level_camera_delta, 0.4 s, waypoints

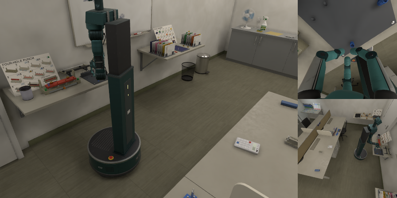R -503 882 1893, -1 100 0, 93 1 -37, 18, tips 0 -17 152, 15 9 153, -15 9 152. Base. Camera 950, 1 52 86, 100 -2 0

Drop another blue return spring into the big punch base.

R515516510501503500501t500500500i500500500m500500500 B500500500
